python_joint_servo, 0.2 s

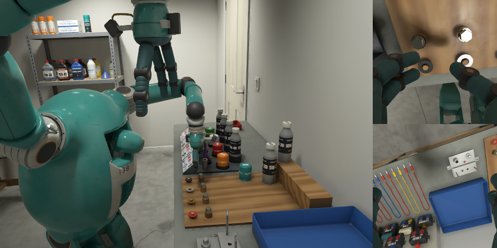R joints -14 147 44 71 -40 109 110, 388 -327 493, 0 0 -100, 0 100 0, 126, tips 0 -75 146, 12 74 147, -12 74 147. L joints 86 69 -77 128 -92 82 -10, 354 194 106, 0 3 -100, 5 -100 -3, 35, tips 0 27 145, 12 -26 146, -12 -26 146. Torso joints 478. Base. Camera 534 -736 572, -22 93 -29, 98 22 -4
right.servo_j([-0.241, 2.572, 0.775, 1.232, -0.703, 1.896, 1.919])
right.gripper.move(0.126)
right.move_thumb(0.000, -0.075, 0.146)
right.move_index(0.012, 0.074, 0.147)
right.move_middle(-0.012, 0.074, 0.147)
left.servo_j([1.497, 1.205, -1.343, 2.230, -1.598, 1.438, -0.173])
left.gripper.move(0.035)
left.move_thumb(0.000, 0.027, 0.145)
left.move_index(0.012, -0.026, 0.146)
left.move_middle(-0.012, -0.026, 0.146)
torso.move(0.478)
base.move(0.000, 0.000, 0.000)

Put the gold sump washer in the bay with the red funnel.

right.servo_j([-0.243, 2.571, 0.775, 1.235, -0.702, 1.894, 1.919])
left.servo_j([1.512, 1.035, -1.362, 2.180, -1.630, 1.447, -0.065])
left.gripper.move(0.036)
